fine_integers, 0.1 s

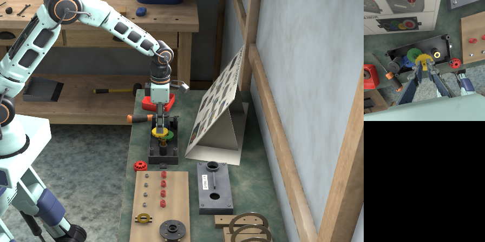R 450 289 94, 0 -1 -100, 23 -97 1, 15. Base. Camera 799 -1054 1051, -16 81 -56, 98 22 3
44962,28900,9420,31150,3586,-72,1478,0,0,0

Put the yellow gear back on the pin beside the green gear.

45020,28911,9330,31147,3594,-72,0,-8,15,5
